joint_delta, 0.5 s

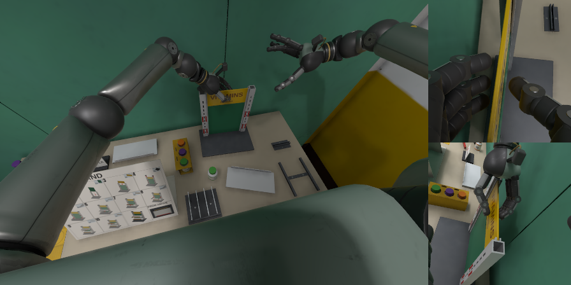R joints 102 72 -110 78 -33 66 114, 600 -356 437, 22 91 -35, 88 -4 47, 126, tips 0 -76 145, 23 102 129, 0 74 146, -23 103 129. L joints 75 -5 -66 42 -64 2 125, 661 -201 293, 6 -68 -73, -100 0 -9, 17, tips 0 18 145, 23 -16 147, 0 -16 147, -23 -16 147. Torso joints 922. Base. Camera 124 -19 785, 52 -12 -84, -23 -97 0

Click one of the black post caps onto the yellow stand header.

Rt500500500i500500500m500500500r500500500 L519506517522475491523501t500501500i500500500m500500500r500500500 B500500500
